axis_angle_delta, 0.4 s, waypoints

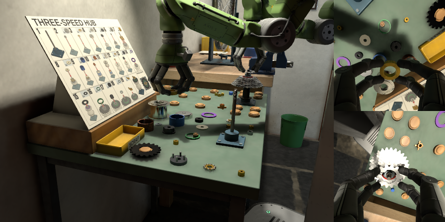R 256 1 945, 0 0 -100, 67 74 0, 37, tips 19 -25 146, 18 27 146, -18 27 146, -18 -28 146. L 290 429 909, -1 1 -100, 32 95 0, 23, tips 18 21 130, 18 -18 131, -18 -17 131, -18 20 131. Base. Camera -244 1046 1111, 64 -71 -30, -74 -67 1

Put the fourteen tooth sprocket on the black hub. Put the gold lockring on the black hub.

right position: -0.1 0.0 0.0; rotation: 0.22 -0.32 0.92 0.5; gripper: 2.2; thumb: 0.0 0.7 -0.2; index: 0.0 -1.2 -0.3; middle: 0.0 -1.1 -0.3; ring: 0.0 1.3 -0.3
left position: 5.1 -7.8 0.1; rotation: 0.00 -0.02 1.00 23.4; gripper: 0.8; thumb: 0.0 -0.5 -0.3; index: 0.0 0.9 -0.5; middle: 0.0 0.8 -0.4; ring: 0.0 -1.0 -0.4
base: 0.0 0.0 0.0
